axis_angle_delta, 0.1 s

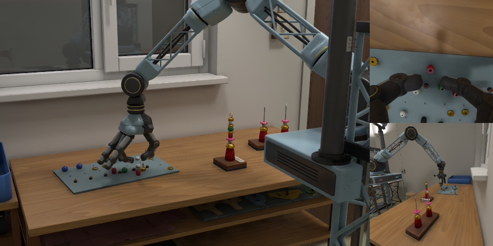R 641 446 64, -1 0 -100, -15 99 0, 27, tips 0 -26 158, 30 125 157, 0 24 161, -30 125 157. Base. Camera -875 940 629, 88 -39 -26, -41 -91 0

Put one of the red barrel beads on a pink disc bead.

position: 0.0 0.0 -1.9; gripper: 2.7; thumb: 0.0 0.0 -0.1; index: 0.0 0.1 0.0; middle: 0.0 0.0 0.0; ring: 0.0 -0.1 0.0
